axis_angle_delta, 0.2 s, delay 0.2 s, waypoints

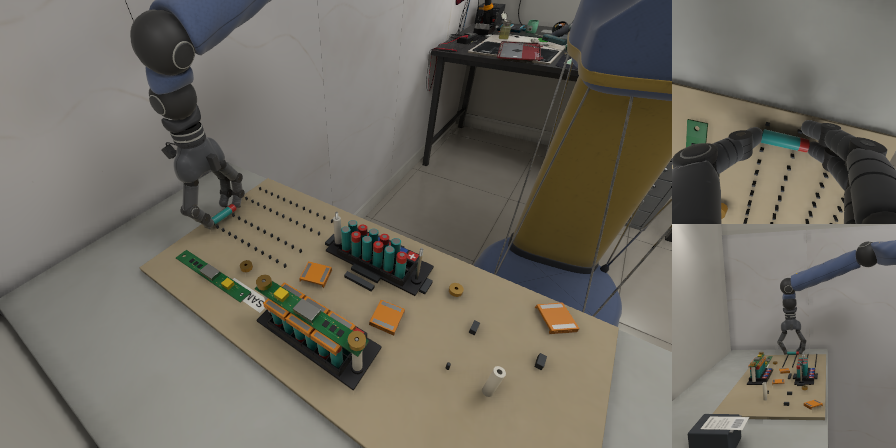R 758 -850 43, -2 0 -100, -100 -4 2, 53, tips 0 -39 176, 15 32 177, -15 42 178. Base. Camera 1147 -312 529, -64 -37 -67, -46 88 -5

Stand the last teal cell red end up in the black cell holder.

position: -1.2 2.4 1.0; gripper: 3.8; thumb: 0.0 0.8 -0.1; index: 0.0 -0.2 0.0; middle: 0.0 -1.4 -0.2
base: 0.0 0.0 0.0
